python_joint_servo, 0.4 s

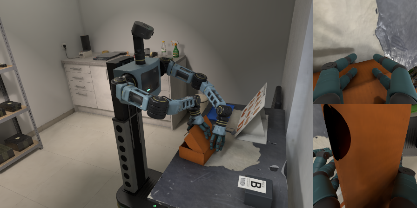R joints 81 18 -102 100 -111 77 92, 432 -5 113, 17 -1 -98, -98 9 -17, 89, tips 19 -61 129, 19 45 133, -19 45 132, -19 -60 129. L joints 70 10 -93 53 -81 60 -60, 543 -17 61, -5 -40 -91, -10 -91 41, 34, tips 18 25 131, 19 -25 131, -19 -26 131, -19 25 131. Torso joints 723. Base. Camera 852 -1105 856, -49 77 -41, 86 51 -7
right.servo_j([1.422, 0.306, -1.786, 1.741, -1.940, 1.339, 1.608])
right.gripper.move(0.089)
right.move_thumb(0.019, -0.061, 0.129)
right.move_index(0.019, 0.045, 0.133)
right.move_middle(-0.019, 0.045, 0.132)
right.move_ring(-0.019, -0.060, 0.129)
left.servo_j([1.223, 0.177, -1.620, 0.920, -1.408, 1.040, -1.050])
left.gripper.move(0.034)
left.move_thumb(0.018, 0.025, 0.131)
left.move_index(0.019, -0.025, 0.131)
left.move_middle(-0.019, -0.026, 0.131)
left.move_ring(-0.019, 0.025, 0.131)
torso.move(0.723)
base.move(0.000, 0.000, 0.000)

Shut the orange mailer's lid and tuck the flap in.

right.servo_j([1.394, 0.295, -1.775, 1.673, -1.864, 1.334, 1.535])
right.gripper.move(0.082)
right.move_thumb(0.019, -0.051, 0.132)
right.move_index(0.019, 0.047, 0.132)
right.move_middle(-0.019, 0.046, 0.132)
right.move_ring(-0.019, -0.048, 0.132)
left.servo_j([1.223, 0.173, -1.619, 0.915, -1.405, 1.043, -1.052])
left.move_thumb(0.018, 0.026, 0.131)
left.move_middle(-0.019, -0.025, 0.131)
left.move_ring(-0.019, 0.027, 0.131)
torso.move(0.722)
